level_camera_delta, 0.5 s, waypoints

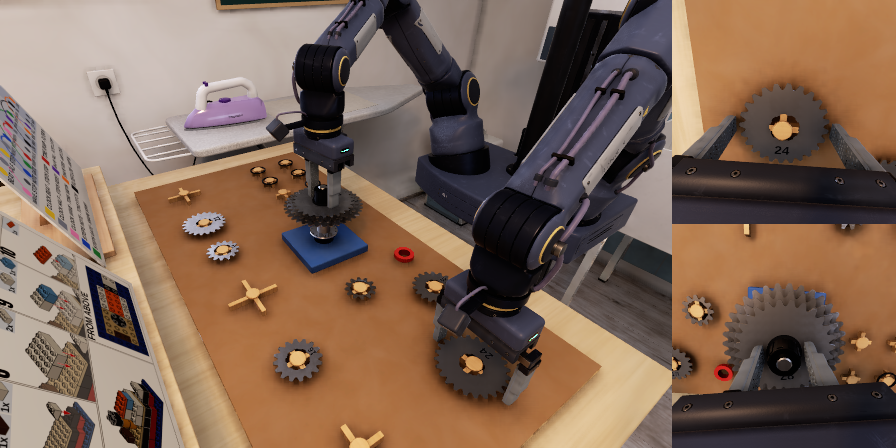R -24 351 613, -1 100 -1, -67 0 74, 46. L 191 449 324, 0 100 0, -56 0 83, 110. Base. Camera 482, 0 56 83, 100 0 0

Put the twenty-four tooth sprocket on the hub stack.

R500497500500500500505 L500496499500500500479 B500500500
